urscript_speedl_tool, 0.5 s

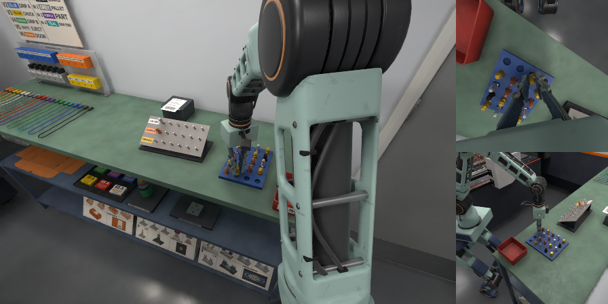R 32 507 495, -1 100 0, -91 -1 -42, 16. Base. Camera 562, 0 66 75, 100 0 0

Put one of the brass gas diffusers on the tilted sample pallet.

speedl(in_tool([-0.061, 0.076, -0.168, 0.09, -0.10, -0.02]), a=5)
rq_move(255)
set_base([0.000, 0.000, 0.000])
